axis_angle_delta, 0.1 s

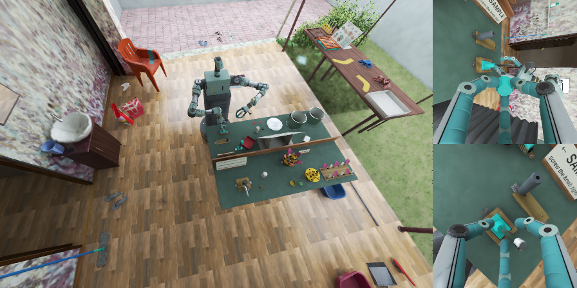R 480 -11 107, 43 21 -88, 37 -93 -4, 41, tips 0 -29 147, 25 14 147, -24 14 146. L 426 171 225, 39 -82 -42, 48 -21 85, 24, tips 0 19 145, 17 -10 146, -19 -11 145. Base. Camera 1392 -296 1570, -44 10 -89, 19 98 2

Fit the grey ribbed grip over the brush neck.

right position: 0.1 0.0 4.7; rotation: -0.04 0.55 -0.83 14.2; gripper: 4.6; thumb: 0.0 -0.2 0.0; index: 0.2 0.1 0.0; middle: -0.2 0.1 0.0
left position: 0.0 0.0 0.0; gripper: 2.1; thumb: -0.2 -3.1 -2.0; index: -3.5 2.1 -3.1; middle: 3.7 2.2 -3.0
base: 0.0 0.0 0.0
